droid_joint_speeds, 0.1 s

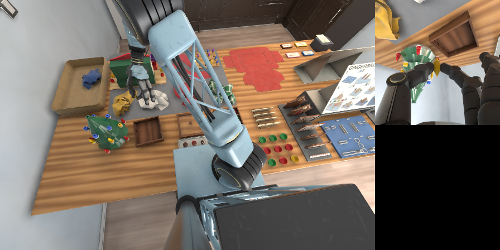R joints -39 42 -16 94 41 75 127, 550 414 999, -51 28 -81, -54 -84 5, 9, tips 0 -19 175, 30 95 176, 0 14 178, -30 94 176. Torso joints 525. Base. Camera 1 194 1655, 43 -7 -90, -15 -99 0

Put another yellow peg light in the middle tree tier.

[-0.36, -0.36, 0.04, 0.73, 0.68, -0.89, 0.65, 1.00, 0.000, 0.000, 0.000, 0.000, 0.000, 0.000, 0.000, 0.000, 0.000, 0.000, 0.000, 0.000, 0.000, 0.000, 0.000, 0.00]
